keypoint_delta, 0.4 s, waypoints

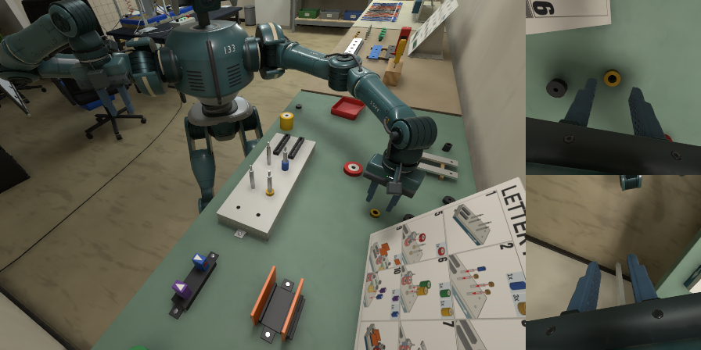R -394 300 577, 1 100 1, 97 -1 23, 33. L 278 484 383, 0 100 0, -76 0 65, 40. Base. Camera 542, -3 70 71, 100 5 0

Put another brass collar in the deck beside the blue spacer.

R500500500 L502542501500500499500499499 B500500500
